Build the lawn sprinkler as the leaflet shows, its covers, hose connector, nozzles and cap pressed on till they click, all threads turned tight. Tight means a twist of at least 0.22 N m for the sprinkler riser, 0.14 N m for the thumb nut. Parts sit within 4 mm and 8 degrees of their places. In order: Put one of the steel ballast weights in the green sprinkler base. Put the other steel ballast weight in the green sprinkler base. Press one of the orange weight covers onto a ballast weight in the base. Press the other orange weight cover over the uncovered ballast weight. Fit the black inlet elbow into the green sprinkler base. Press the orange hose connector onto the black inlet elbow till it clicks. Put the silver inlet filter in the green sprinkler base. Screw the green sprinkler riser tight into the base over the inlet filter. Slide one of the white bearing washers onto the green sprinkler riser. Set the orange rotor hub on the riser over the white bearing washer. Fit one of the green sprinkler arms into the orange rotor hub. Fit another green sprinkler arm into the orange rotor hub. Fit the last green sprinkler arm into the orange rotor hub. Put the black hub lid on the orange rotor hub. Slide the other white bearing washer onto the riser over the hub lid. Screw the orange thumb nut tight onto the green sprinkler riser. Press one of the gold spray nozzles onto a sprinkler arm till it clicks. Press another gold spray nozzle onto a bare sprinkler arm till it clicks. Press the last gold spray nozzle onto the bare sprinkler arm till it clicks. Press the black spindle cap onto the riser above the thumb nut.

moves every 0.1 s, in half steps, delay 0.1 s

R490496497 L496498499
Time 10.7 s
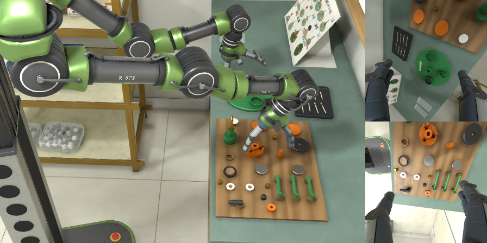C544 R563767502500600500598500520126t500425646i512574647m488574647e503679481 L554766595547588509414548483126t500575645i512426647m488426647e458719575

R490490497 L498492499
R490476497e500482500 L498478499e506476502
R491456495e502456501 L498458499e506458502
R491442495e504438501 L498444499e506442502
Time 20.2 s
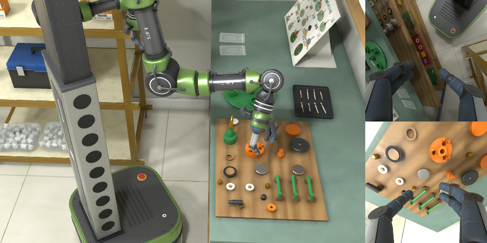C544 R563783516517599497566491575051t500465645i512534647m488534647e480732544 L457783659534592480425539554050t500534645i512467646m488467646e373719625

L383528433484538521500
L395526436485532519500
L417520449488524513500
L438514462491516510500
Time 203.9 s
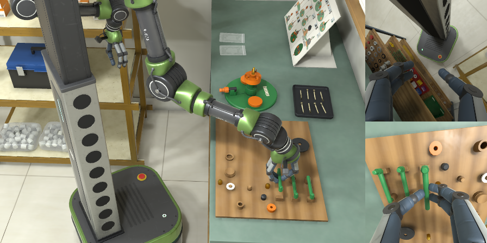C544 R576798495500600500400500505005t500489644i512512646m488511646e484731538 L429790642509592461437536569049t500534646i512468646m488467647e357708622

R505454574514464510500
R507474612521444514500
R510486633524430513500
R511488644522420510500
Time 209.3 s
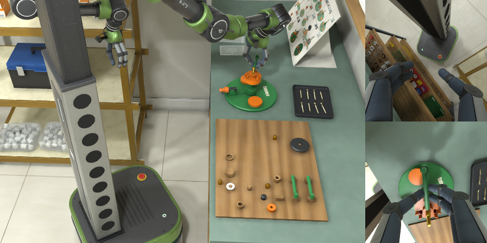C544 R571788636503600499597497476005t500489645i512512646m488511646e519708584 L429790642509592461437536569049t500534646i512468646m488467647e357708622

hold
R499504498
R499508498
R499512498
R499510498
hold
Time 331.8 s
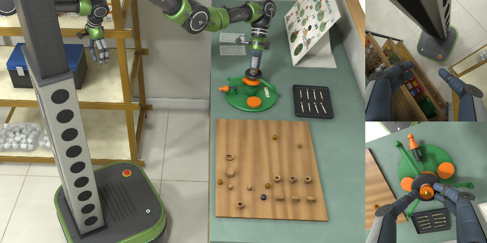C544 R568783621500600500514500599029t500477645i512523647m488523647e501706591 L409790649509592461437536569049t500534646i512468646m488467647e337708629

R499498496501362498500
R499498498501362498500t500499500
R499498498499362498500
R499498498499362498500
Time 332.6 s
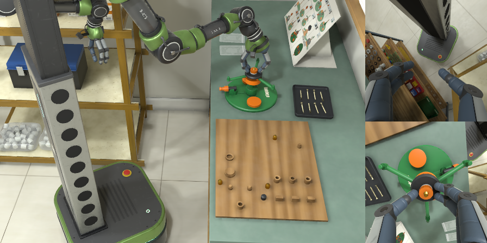C544 R568783621499600500401499517032t500475646i512524647m488523647e480724576 L409790649509592461437536569049t500534646i512468646m488467647e337708629

Rt500505500i500494500m500495500
R499500498i500494500m500495500
Rt500500499i500494500m500495500
Rt500501500i500499500m500499500
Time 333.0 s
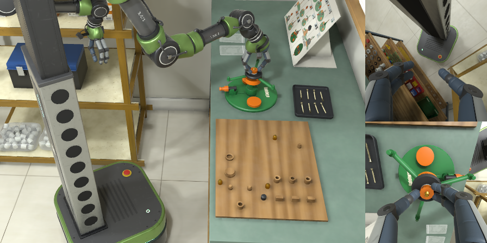C544 R568783621500600500400500494022t500479646i512518647m488519647e478725573 L409790649509592461437536569049t500534646i512468646m488467647e337708629

Rt500506498i500497498m500497498
Rt500511497i500495498m500495498
Rt500513496i500492497m500492497
hold
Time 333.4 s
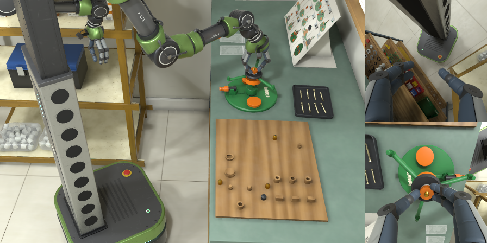C544 R568783621500600500400500494019t500481645i512516647m488517647e478725573 L409790649509592461437536569049t500534646i512468646m488467647e337708629

R496498499500514500500t500511496
R496498499500540500500i500492497
R496498499500572500500m500491497
R497498497500602500500t500509497i500494498m500493498
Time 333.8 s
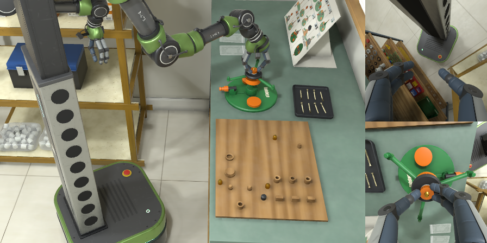C544 R568783621500600500400500506018t500481645i512516646m488517646e478725574 L409790649509592461437536569049t500534646i512468646m488467647e337708629

R497498497500624500500t500510496m500492497
R499498498500634500500i500493497m500491497
R498498499498638499500t500509497i500494498m500492498
R498498499498640499500t500507498i500495498m500494498
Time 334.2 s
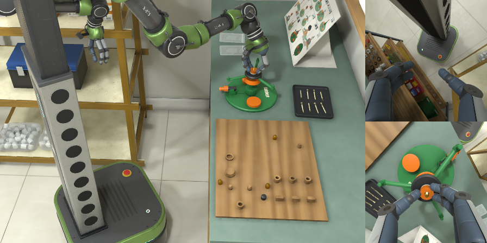C544 R568784621499600501426499567018t500481645i512516646m488518646e484721580 L409790649509592461437536569049t500534646i512468646m488467647e337708629

R499498498498640499500m500493498
R499498498498640499500t500509497i500494498
R499498498498638499500t500510497i500493498m500491497
R499498498498638501500
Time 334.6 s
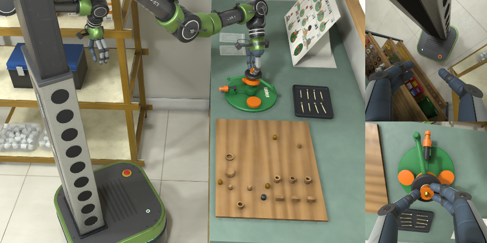C544 R567784621500600501496499600019t500481645i512516646m488518647e496711589 L409790649509592461437536569049t500534646i512468646m488467647e337708629

R499498498499632502500
R499498498499620502500
R497498497500592500500
R497498495502556501500
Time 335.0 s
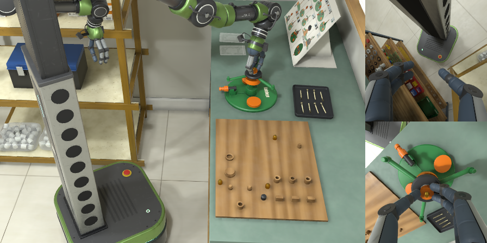C544 R567784621500600499563500578018t500481645i512516646m488518646e509698592 L409790649509592461437536569049t500534646i512468646m488467647e337708629

hold
R497498497502508501500
hold
R498498499
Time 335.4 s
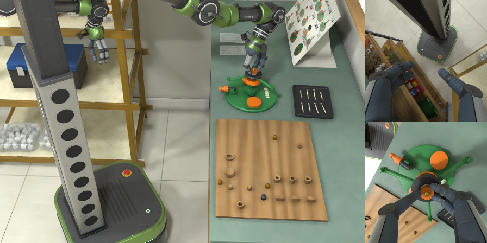C544 R567784621500600500575500566018t500481645i512516647m488518646e511696591 L409790649509592461437536569049t500534646i512468646m488467647e337708629

hold
hold
R498498499500498500500t500508498i500494498m500493498
R498498499500492500500t500503499i500498499m500498499
R499498498500466500500t500499500i500501500m500501500
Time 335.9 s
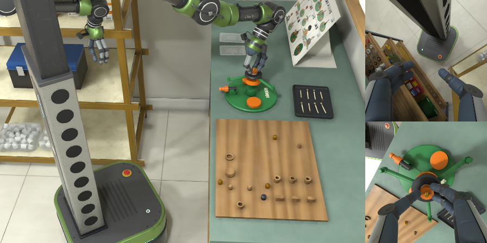C544 R567784621500600500575500566019t500481645i512516647m488518646e511696592 L409790649509592461437536569049t500534646i512468646m488467647e337708629

R499498498502436501500t500498500i500502500m500502500
R499498498502400501500t500497500i500503500m500503500
R501498498500372500500t500496500i500504500m500505500
R498498499501354498500t500496500i500506500
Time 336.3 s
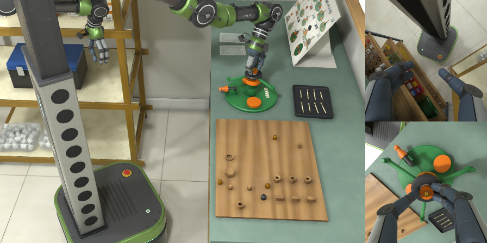C544 R567783621500600501553500585024t500478646i512519647m488520647e508699592 L409790649509592461437536569049t500534646i512468646m488467647e337708629

R499498498499346498500t500498500i500504500
R497498497498344499500
R497498495498344499500i500501500
R499498498498346499500
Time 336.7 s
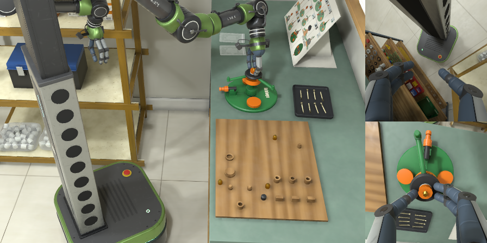C544 R568784621500600501472499596031t500475646i512523647m488524647e494713587 L409790649509592461437536569049t500534646i512468646m488467647e337708629

R499498498499348498500
R501498498501360498500
R501498498501380498500t500505500i500495500m500496500
R501498498501420498500m500495500
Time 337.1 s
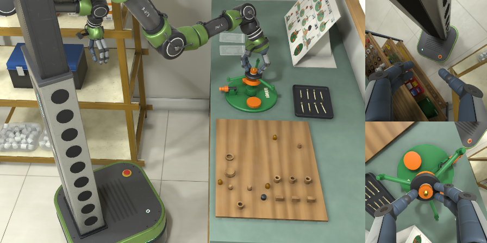C544 R568783621499600500409499541032t500475646i512524647m488524647e482722578 L409790649509592461437536569049t500534646i512468646m488467647e337708629

R499498498501458498500t500505500i500495500m500495500
Rt500505500i500494500m500495500
R498500499t500500499i500495500m500495500
Ri500497500m500499500
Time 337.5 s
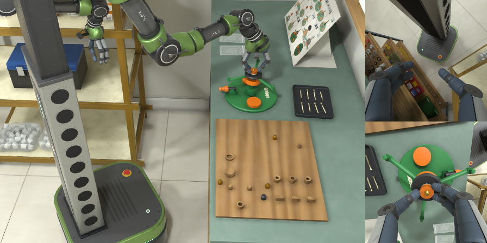C544 R568783621500600499400500507022t500480646i512518647m488519647e479725575 L409790649509592461437536569049t500534646i512468646m488467647e337708629

Rt500509497i500494498m500494498
Rt500518494i500489496m500489496
R498500499501502498500t500523490i500484493m500484493
R498500499501520498500t500521491
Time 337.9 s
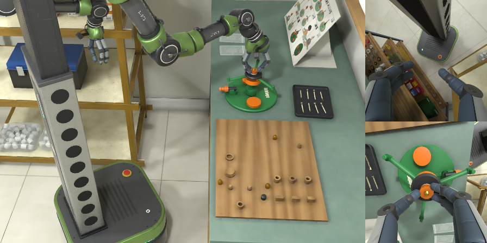C544 R568783621500600500400500507019t500481645i512517647m488517647e479725575 L409790649509592461437536569049t500534646i512468646m488467647e337708629

R496500499500544500500i500484493
R496502499500574500500
R496504499500594500500
R499506498500596500500
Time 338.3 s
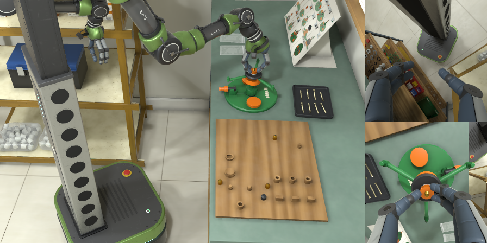C544 R568784621500600500403500526017t500482645i512516646m488516646e480724576 L409790649509592461437536569049t500534646i512468646m488467647e337708629

R498508499500588500500
R498508499498580499500
R496508499498574499500
R496508499500574500500
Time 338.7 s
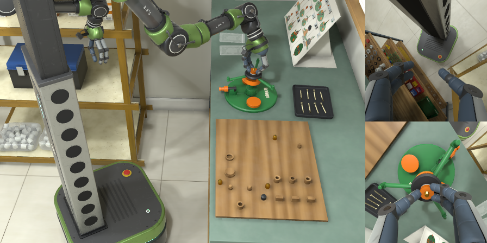C544 R568784621500600500429500570016t500482644i512516646m488516646e486719582 L409790649509592461437536569049t500534646i512468646m488467647e337708629

R498506499500572500500
R498506499499572502500
R498506499499570502500
R500500500500496500500
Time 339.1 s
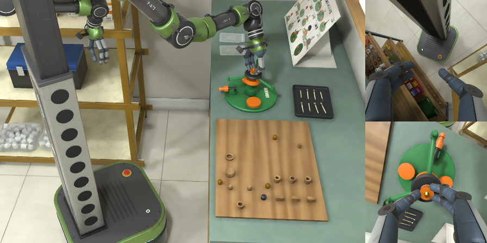C544 R568784621501600500462500593016t500482644i512515645m488516645e492714587 L408790649509592461437536569049t500534646i512468646m488467647e337708629

Ri500487496
hold
hold
hold
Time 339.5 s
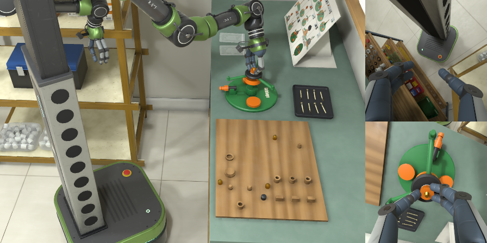C544 R568784621501600500462500592016t500482644i512515646m488516645e492714587 L409790649509592461437536569049t500534646i512468646m488467647e337708629

R497498497t500517493i500487495m500487495
Rt500507498i500495499m500495499
R497496497t500499500i500501500m500501500
Rt500498500i500502500m500502500
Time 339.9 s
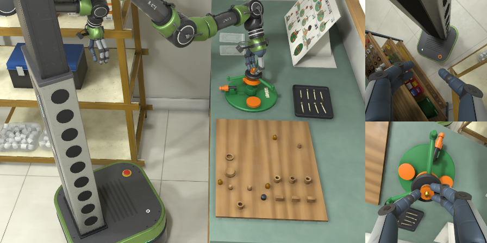C544 R568784621500600500461500592017t500482645i512516646m488517646e492714586 L409790649509592461437536569049t500534646i512468646m488467647e337708629

Rt500497500i500503500m500503500
Rt500497500i500504500m500503500
Rt500495500i500507500m500505500
Rm500505500
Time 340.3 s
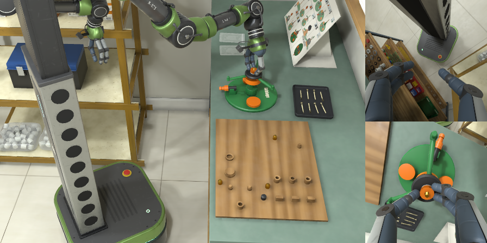C544 R568784621500600500461500592025t500478645i512520646m488521646e492715586 L409790649509592461437536569049t500534646i512468646m488467647e337708629

hold
hold
Rt500499500
hold
R501500498
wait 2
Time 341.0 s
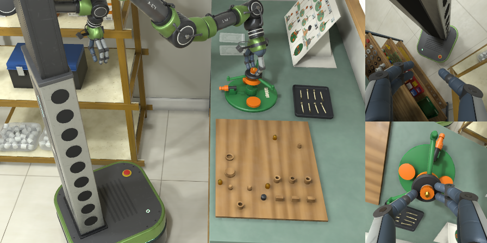C544 R568784621500600500460500592034t500474645i512525646m488525646e492715586 L409790649509592461437536569049t500534646i512468646m488467647e337708629

hold
R498488499
R498476499
R498462499
R499452498500502500500t500503500i500497500m500497500
